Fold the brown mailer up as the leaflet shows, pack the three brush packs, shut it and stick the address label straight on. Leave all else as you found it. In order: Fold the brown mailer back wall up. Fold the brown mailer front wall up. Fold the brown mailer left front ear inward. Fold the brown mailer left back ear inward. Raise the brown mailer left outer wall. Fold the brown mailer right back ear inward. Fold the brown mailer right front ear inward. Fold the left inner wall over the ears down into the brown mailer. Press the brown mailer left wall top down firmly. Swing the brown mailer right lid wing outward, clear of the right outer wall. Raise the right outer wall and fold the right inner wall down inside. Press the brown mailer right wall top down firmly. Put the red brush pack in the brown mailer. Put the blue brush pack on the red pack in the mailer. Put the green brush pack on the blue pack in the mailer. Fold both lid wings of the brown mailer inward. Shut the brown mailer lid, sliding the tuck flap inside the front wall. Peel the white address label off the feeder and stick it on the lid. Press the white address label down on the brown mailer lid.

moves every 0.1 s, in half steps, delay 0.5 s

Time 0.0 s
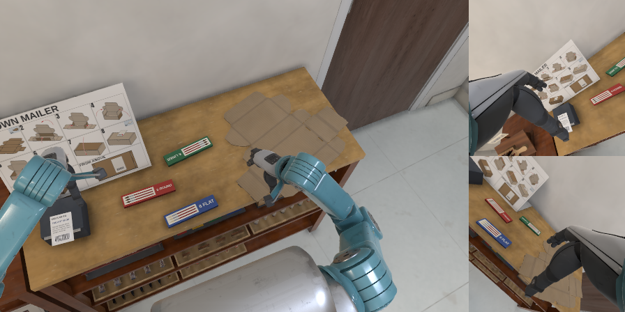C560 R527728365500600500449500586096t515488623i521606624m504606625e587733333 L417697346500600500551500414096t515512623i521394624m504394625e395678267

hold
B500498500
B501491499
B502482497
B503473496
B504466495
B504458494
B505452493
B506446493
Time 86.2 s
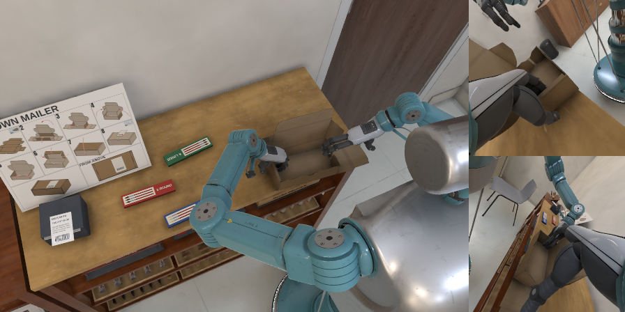C560 R597756404483599497404483480096t515464606i521630607m504630608e693737398 L541784402500600500404499471038t515479624i521426625m504426625e496722332

R582558503498516518500e565476424 L485508489
R575570484498522518500e550490408 L495518498
R570578471500528517500e537504394 L500516500
R565582462499532515500 L500516500
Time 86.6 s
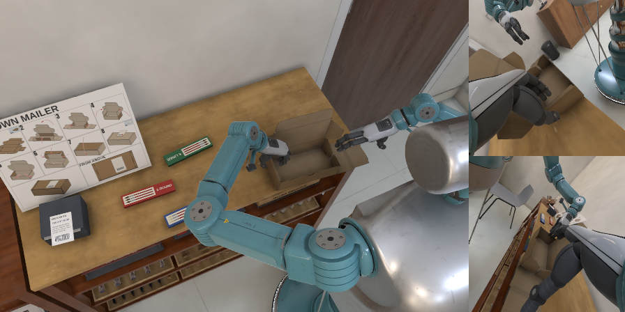C560 R610761409474596494406473481096t515464606i521630607m504630608e709731390 L540771401499600500404499471038t515479624i521426625m504426626e492717331

R560580462499530513500 L500518500e501500502
R539552474501520508500 L500516500
R515520490 L497522499
L496528500
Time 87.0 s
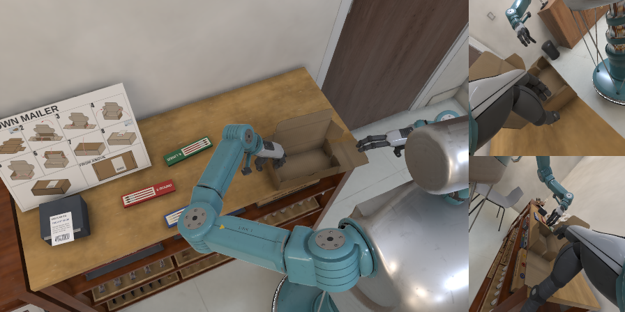C560 R629774410458591498410458494096t515464606i521630607m504630608e725726368 L536770397499600499405499470038t515479624i521426625m504426626e490716327

L495530498m499496503
L495528498m499493505
hold
Lm499490506
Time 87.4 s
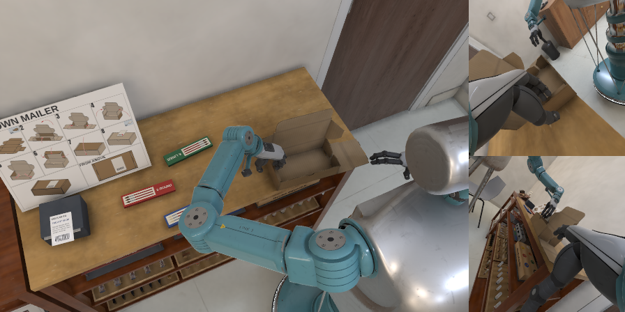C560 R639787404450586506414450510096t515464606i521630607m504630608e725730351 L537772397500600500405500470037t515479624i521426625m505428624e490716327

Lm498488507
Lm498487507
Lm498485508
Lm498484508
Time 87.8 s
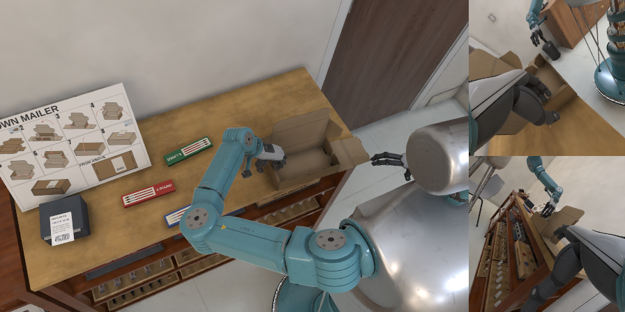C560 R640787403450587506414450510096t515464606i521630607m504630608e725730350 L537773398501600501405501470035t515479624i521426625m505433621e491717327

Lm498483508
R497502503 Lm498483508
R495502504 L493530498495498504500m498483507
Lm498482507
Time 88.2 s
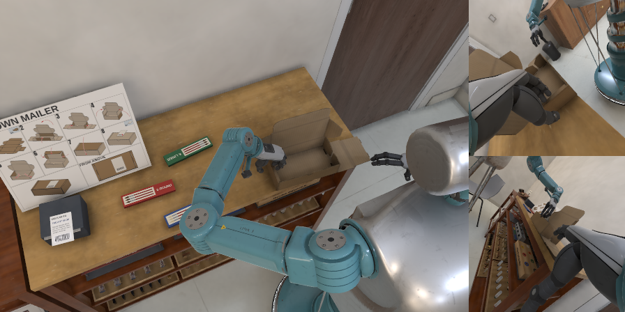C560 R640787403450587506414450510096t515464606i521630607m504630608e725730350 L538773398501600501405501470035t515479624i521426625m504433621e491717327

hold
hold
R487478522490512495500t500505505i500494505m500494505 L501494502m498482506
R477456541481524490500t500511509i500489509m500489509 L513462506
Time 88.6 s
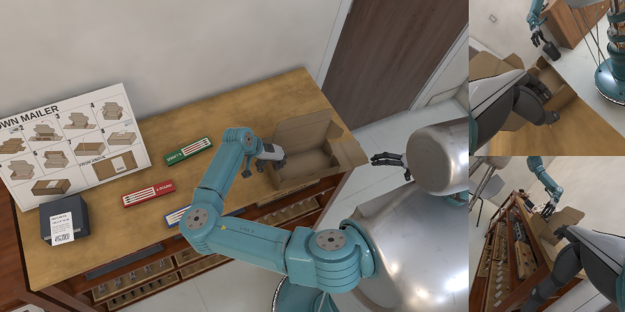C560 R640787403450587506414450510096t515464606i521630607m504630608e725731351 L537772398501600501405502470037t515479624i521426625m504429624e491716327

R473448547480528488500t500512509i500488509m500488509 L546462519497496503500m500495500
R475450542481528490500t500510507i500488509m500488509 L572480526m501510497
R478454536483526494500t500507504i500489508m500488508 L571508524500496500500m501513496
R480458531483522496500i500489507m500488507e500470545 L555526522500496500500m501510497
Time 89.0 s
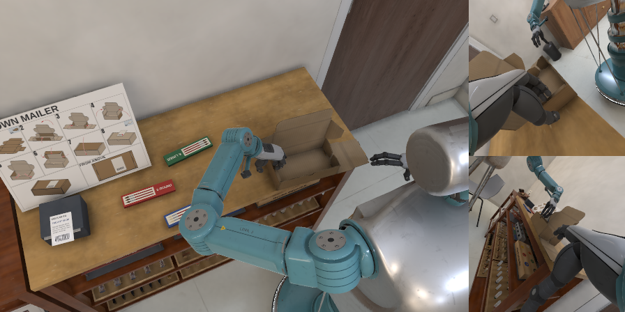C560 R639787404451587506414451512096t515464606i521630607m504630608e726729353 L537772398501600501405502470037t515479624i521426625m504428625e490716327

R479462529485520495500t500503502i500487506m500488504 L544538515m501505498
R476460533485524493500t500504503i500486504m500488502 L540562510
R473456540482530492500t500507504i500489502m500489501 L533586507e530534512
R466456541480532493500t500508504m500494500 L517580504
